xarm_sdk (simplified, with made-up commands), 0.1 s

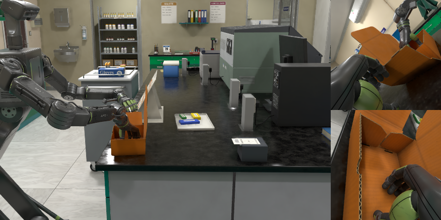R 508 -53 17, -1 0 -100, 49 87 0, 42, tips 15 17 124, 21 76 125, 4 72 125, -13 76 122, -28 78 110. L 517 239 85, 33 -58 -74, -14 75 -65, 52, tips 15 -13 125, 21 -81 125, 4 -80 125, -12 -80 122, -27 -83 110. Base. Camera 568 -1660 600, 8 97 -25, 100 -8 -1
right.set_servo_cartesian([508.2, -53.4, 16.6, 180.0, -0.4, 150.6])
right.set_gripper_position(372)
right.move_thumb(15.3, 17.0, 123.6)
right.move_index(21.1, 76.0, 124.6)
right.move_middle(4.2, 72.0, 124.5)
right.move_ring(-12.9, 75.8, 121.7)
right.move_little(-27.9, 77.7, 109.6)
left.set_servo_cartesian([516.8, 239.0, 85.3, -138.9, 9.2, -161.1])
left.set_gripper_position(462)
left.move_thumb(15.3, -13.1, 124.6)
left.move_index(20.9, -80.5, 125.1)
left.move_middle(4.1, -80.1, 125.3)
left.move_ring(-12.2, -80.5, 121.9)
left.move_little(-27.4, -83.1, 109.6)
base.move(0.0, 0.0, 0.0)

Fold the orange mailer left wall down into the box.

right.set_servo_cartesian([504.9, -55.2, 1.6, 180.4, -0.5, 150.8])
right.set_gripper_position(241)
right.move_thumb(15.3, 26.7, 122.7)
right.move_index(21.1, 74.1, 124.7)
right.move_middle(4.1, 73.0, 125.2)
right.move_little(-28.0, 77.8, 109.6)
left.set_servo_cartesian([520.3, 216.1, 92.0, -138.4, 10.7, -164.0])
left.set_gripper_position(464)
left.move_thumb(15.8, -13.2, 124.6)
left.move_middle(4.2, -80.8, 125.2)
left.move_ring(-12.2, -80.6, 121.9)
